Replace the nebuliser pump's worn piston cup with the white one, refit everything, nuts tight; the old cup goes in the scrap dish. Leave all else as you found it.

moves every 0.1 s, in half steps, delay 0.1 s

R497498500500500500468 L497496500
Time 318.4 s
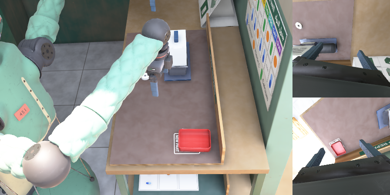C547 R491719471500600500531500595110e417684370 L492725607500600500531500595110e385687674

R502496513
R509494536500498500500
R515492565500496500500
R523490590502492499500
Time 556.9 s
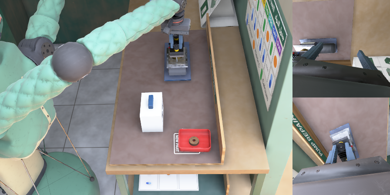C547 R509737540500600500402500522025e427665444 L492725607500600500531500595110e385686674

hold
hold
hold
R498496497500496500500
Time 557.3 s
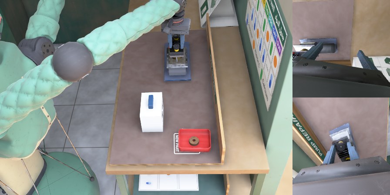C547 R509737541499600500402499521037e427665444 L492725607500600500531500595110e385686674

R496496495500462500500
R496496498500418500500
R498498497502392499500
R499498498502386499500
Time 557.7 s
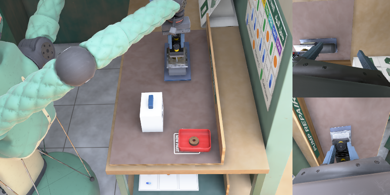C547 R509737541499600500401499484037e429668442 L491725607500600500531500595110e385686674

R496498498500384500500
R494496499499384498500
R496496498500384500500
R497498500500384500500
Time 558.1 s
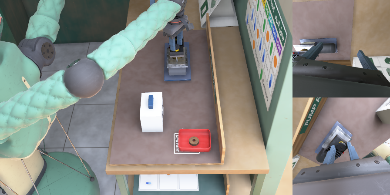C547 R509737541500600500445500416037e433676438 L492725607500600500531500595110e385686674

R499498498500384500500
R496498498500386500500
R496498498500386500500
R496496498500384500500e516540508
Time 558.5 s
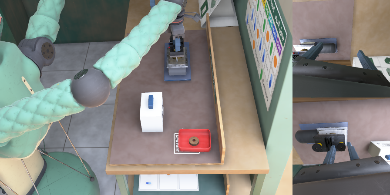C547 R509737540500600500525500403037e437684435 L492725607500600500531500595110e385686674

R497496500500386500500
R497496500500384500500
R497498500500384500500
R497498500500386500500
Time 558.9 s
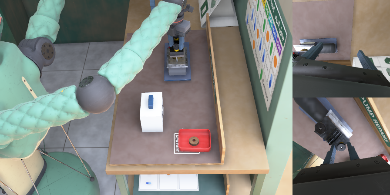C547 R509737541500600499588500452037e440690434 L492725607500600500531500595110e385686674

R496498498500384500500
R496496498501386502500
R498496497500384500500
R497498500500386500500e509526516
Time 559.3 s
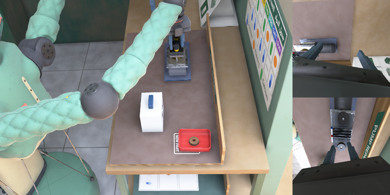C547 R509737540500600500594500533037e442696433 L492725607500600500531500595110e385686674

R497498500500386500500
R497496500500384500500
R496498498500386500500
R496496498500384500500
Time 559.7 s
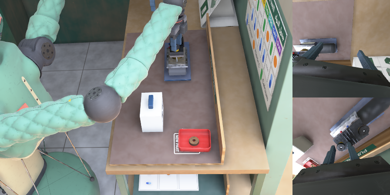C547 R509737540500600500540500592037e444700433 L492725607500600500531500595110e385686674

R496496498500384500500
R497498500500384500500
R497498500500384500500
R497496500500390500500
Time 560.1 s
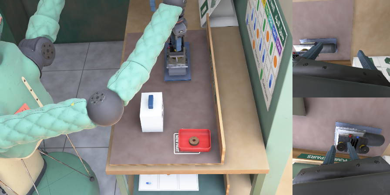C547 R509737541500600500458500591037e445704433 L492725607500600500531500595110e385686674

R496496498500424500500
R496498498500466500500
hold
R499496498500500500463
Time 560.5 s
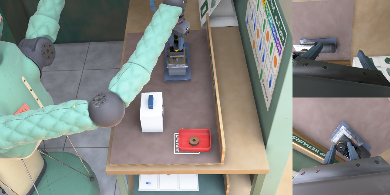C547 R509737541500600500423500564037e445707433 L492725607500600500531500595110e385686674

hold
hold
hold
R496496498500504500500
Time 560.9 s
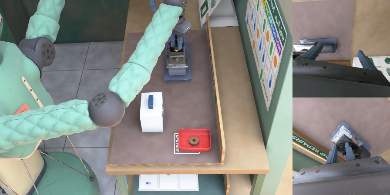C547 R509737540500600500423500564025e445707433 L492725607500600500531500595110e385686674

R496496498500538500500
R496496498500582500500
R496496498500608500500
R496496498500612500500
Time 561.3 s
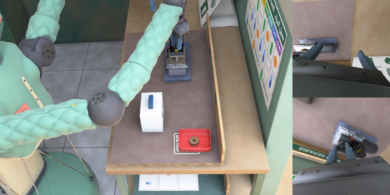C547 R509737540500600500452500588025e445706433 L492725607500600500531500595110e385686674

R496496498500614500500
R496496498500618500500
R496496501500616500500e496482518
R496496501500616500500
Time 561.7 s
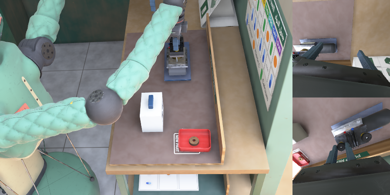C547 R509737540500600500532500595025e444703433 L492725607500600500531500595110e385686674

R496496501500614500500
R497496500498614501500
R497496500498616501500
R497496500500614500500
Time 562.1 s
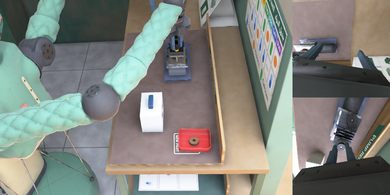C547 R509737540500600500591500541025e443698433 L492725607500600500531500595110e385686674

R497496500500618500500
R497496500500616500500
R497496500500616500500e492478523
R497496500500614500500
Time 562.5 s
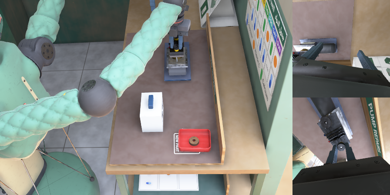C547 R509737540500600500592500461025e441693433 L492725607500600500531500595110e385686674

R498496501500618500500
R498496501500616500500
R497496500500614500500
R497496500500614500500
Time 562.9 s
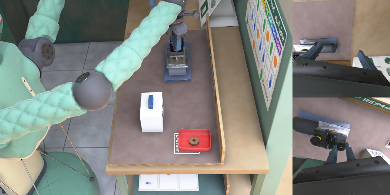C547 R509737540500600500533500405025e438686434 L491725607500600500531500595110e385687674

R497496500500616500500
R497496500499614498500e488474531
R497496500499616498500
R497496500500618500500
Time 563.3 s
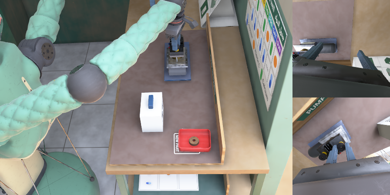C547 R509737540500600500453500412025e435680436 L492725607500600500531500595110e385687674

R497496500500616500500
R497496500500614500500
R497496500498614501500e482472540
R497496500498614501500
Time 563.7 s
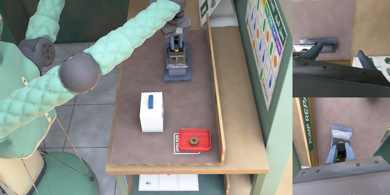C547 R509737541500600500403500475025e431672439 L492725607500600500531500595110e385687674

R496496498500580500500
R496496498500534500500
hold
hold
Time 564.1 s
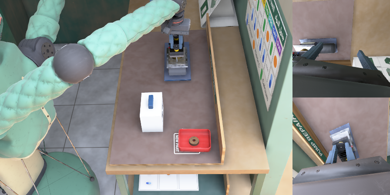C547 R509737541500600500402500521025e427666443 L492725607500600500531500595110e385686674

R496496498500498500512
hold
hold
hold
R499496498500498500500
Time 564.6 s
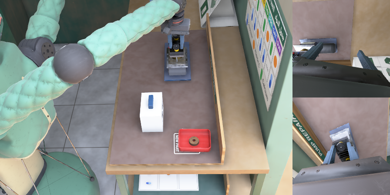C547 R509737541500600500402500521037e427666443 L492725607500600500531500595110e385686674

R499498498500464500500
R497498500500418500500
R498498497500392500500
R498496497500386500500
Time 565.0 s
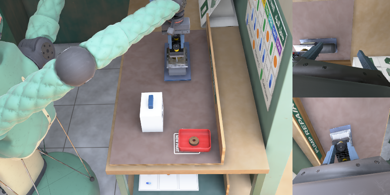C547 R509737541500600500400500493037e429669442 L491725607500600500531500595110e385686674

R496496498500384500500
R496498501500384500500
R496498498500384500500
R498498497500384500500
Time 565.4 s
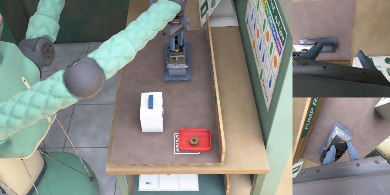C547 R509737541500600500437500422037e434677438 L492725607500600500531500595110e385686674

R498496497502384499500
R497496500500386500500
R497498500500384500500
R496498501500386500500e517538513
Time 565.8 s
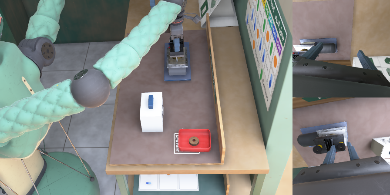C547 R509737540500600500515500401037e438685435 L492725607500600500531500595110e385686674

R496498498500384500500
R496496498500382500500
R496498498500382500500
R497496500500384500500
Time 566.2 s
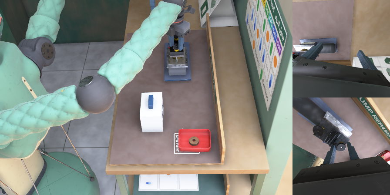C547 R509737540500600499583500444037e440691434 L492725607500600500531500595110e385686674

R497498500500384500500
R497496500500384500500
R496496498500384500500
R496496498500384500500
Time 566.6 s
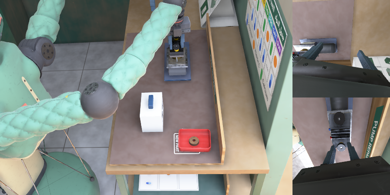C547 R509737541500600500597500523037e442697433 L492725607500600500531500595110e385686674

R497498500500386500500
R499498498500386500500
R497496500500386500500
R496496498500386500500
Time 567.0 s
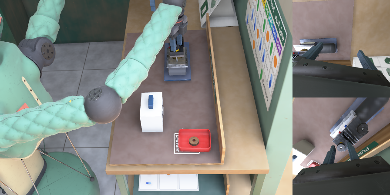C547 R509737541500600500548500588037e444702433 L492725607500600500531500595110e385686674

R496498498500384500500
R496498498500384500500
R497496500500386500500
R497496500500390500500
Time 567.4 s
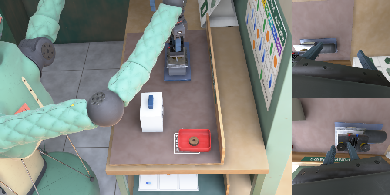C547 R509737540500600500468500595037e445706433 L492725607500600500531500595110e385686674

R497496500500422500500
R498498497500468500500
R498496497500492500500
R498496497500500500463
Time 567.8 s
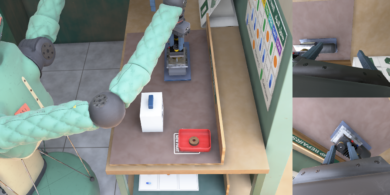C547 R509737541500600500423500564037e446708433 L492725607500600500531500595110e385686674

hold
hold
hold
hold
hold
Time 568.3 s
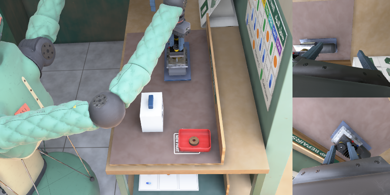C547 R509737540500600500423499564037e446708433 L492725607500600500531500595110e385686674

hold
hold
R497496500500502500500
R497496500500536500500
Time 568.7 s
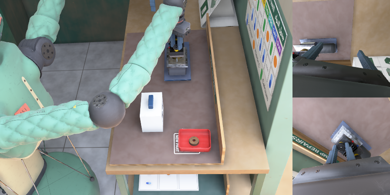C547 R509737540500600500423499564025e446708433 L492725607500600500531500595110e385686674

R497496500499580498500e496486515
R497496500500606500500
R497496500500612500500
R496496498500614500500
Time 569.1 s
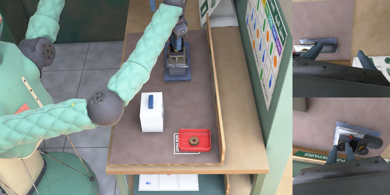C547 R509737540500600500470500595025e445705433 L492725607500600500531500595110e385686674

R497496500500614500500
R497496500500612500500
R497496500500614500500
R497496500500614500500
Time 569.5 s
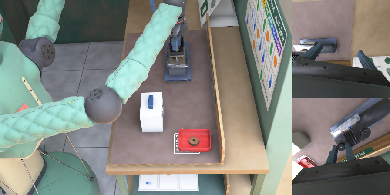C547 R509737540500600500548500588025e444702433 L492725607500600500531500595110e385687674

R497496500500614500500
R497496500500614500500
R497496500500614500500
R497496500500614500500
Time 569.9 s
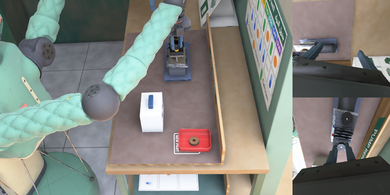C547 R509737540500600500597500525025e443698433 L492725607500600500531500595110e385687674

R497496500500616500500e494478522
R497496500500614500500
R497496500500614500500
R497496500500612500500
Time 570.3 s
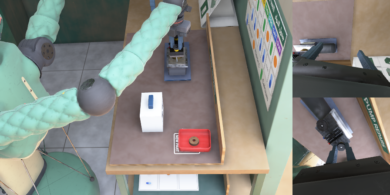C547 R509737540500600500584500446025e441692433 L492725607500600500531500595110e385687674

R497496500500614500500
R497496500500614500500
R497496500500612500500
R497496500500614500500
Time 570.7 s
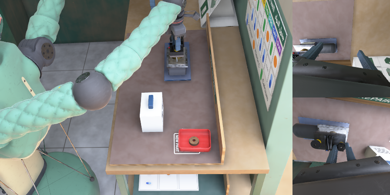C547 R509737540500600500519500402025e438686434 L492725607500600500531500595110e385687674

R497496500500612500500e488476528
R497496500500614500500
R497496500500614500500
R497496500500612500500
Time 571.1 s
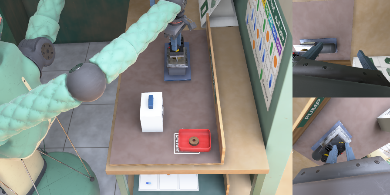C547 R509737540500600500441500419025e435679437 L492725607500600500531500595110e385687674

R497496500500612500500
R497496500500616500500
R497496500500614500500
R498496497500580500500
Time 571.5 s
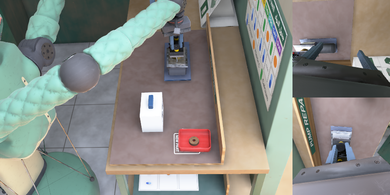C547 R509737541500600500401500485026e431672440 L492725607500600500531500595110e385687674

R498496497
R498496497500510500500
hold
hold
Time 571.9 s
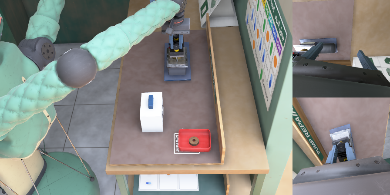C547 R509737541500600500401500510026e429669442 L492725607500600500531500595110e385686674

R496496498500502500516
hold
hold
hold
R496496498500498500500
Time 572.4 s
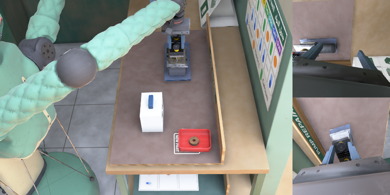C547 R509737540500600500401500511042e429669441 L492725607500600500531500595110e385686674

R497498500500466500500
R497498500500426500500
R499498498500400500500e526544501
R498496497500396500500
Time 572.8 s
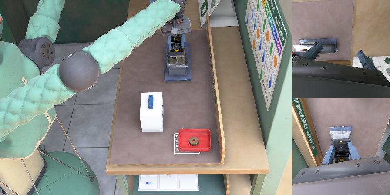C547 R509737541499600500403499477042e431671440 L492725607500600500531500595110e385686674

R498496497500394500500
R496498498502394499500
R496498498502396499500
R496496498499396498500
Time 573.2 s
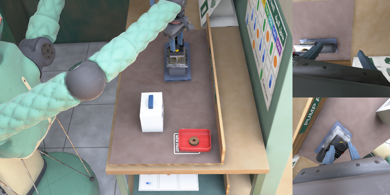C547 R509737541500600500445500417042e434678437 L492725607500600500531500595110e385686674

R497496500499396498500
R497498500500394500500
R499498498500394500500
R498498497500396500500
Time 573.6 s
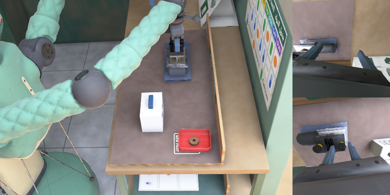C547 R509737541500600500517500402042e438685435 L492725607500600500531500595110e385686674

R496496498500396500500
R494496499500398500500
R496482501500430500500
R497462500500466500500e499498523
